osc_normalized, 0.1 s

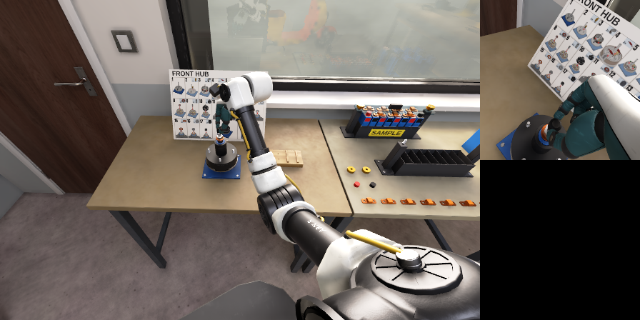R 615 -242 201, 1 32 -95, 100 -6 -1, 7, tips 15 30 124, 15 61 126, 6 44 69, -10 41 61, -22 40 55. Base. Head -27 46. Camera 70 -41 653, 61 -31 -73, -45 -89 0

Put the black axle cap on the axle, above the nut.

[-0.001, 0.005, -0.019, 0.014, -0.005, 0.000, 1.00, 0.000, 0.000, 0.000, 0.000, 0.000, 0.000, 0.000, 0.000, 0.000, 0.000, 0.000, 0.000, 0.000, 0.000, 0.000, 0.000, 0.000, 0.000, 0.000, 0.000]
